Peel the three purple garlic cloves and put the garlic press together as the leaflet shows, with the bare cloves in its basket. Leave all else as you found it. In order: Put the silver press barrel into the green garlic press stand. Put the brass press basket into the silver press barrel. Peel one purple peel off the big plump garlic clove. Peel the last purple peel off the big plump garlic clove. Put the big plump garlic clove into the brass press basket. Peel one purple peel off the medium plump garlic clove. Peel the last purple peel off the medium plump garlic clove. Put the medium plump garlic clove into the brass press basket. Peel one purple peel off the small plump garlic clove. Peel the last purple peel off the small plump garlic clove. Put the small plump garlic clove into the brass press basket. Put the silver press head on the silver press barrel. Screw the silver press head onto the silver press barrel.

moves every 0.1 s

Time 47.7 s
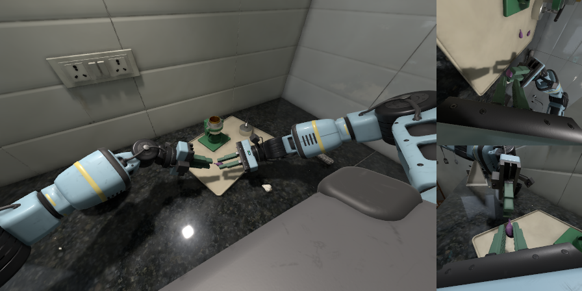C544 R503610338405525484477472593016e609547321 L495607335586547520543412519015e409568258 E473545

L505503501
hold
hold
L502500499
L505501499
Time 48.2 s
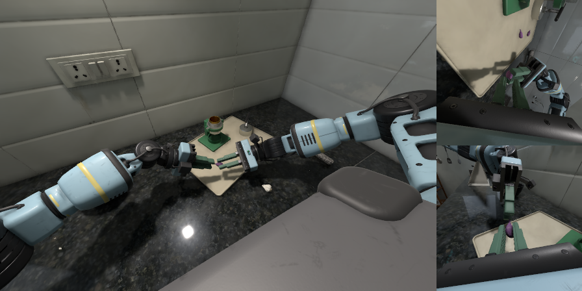C544 R503610338405525483476471593016e608547321 L496607335586547521543412519015e410569259 E473545

L506502500
L505502501
hold
L501501500
L500501499500500500485
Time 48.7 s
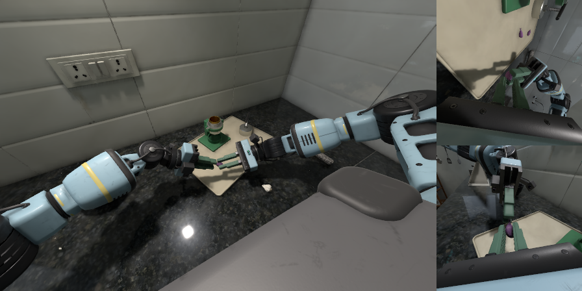C544 R503610338405525483476471593016e608547321 L498608336586547521543412519013e411569259 E473545

hold
hold
hold
hold
hold
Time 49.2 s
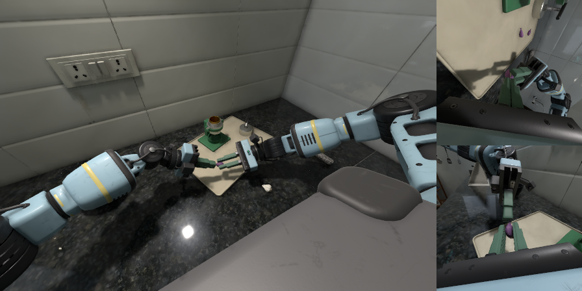C544 R503610338405525483476471593016e608547321 L498608335586547521543412518000e411569259 E473545

hold
hold
R500501500500500500509
hold
R500500500
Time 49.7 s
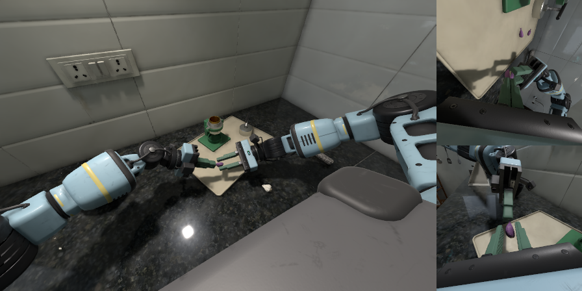C544 R503610338405525483476471593025e608547321 L498608335586547521543412519000e411569259 E473545

hold
R500500500498500500500
R501499500496498499500
R502498501493495499500
R502497501490493499500
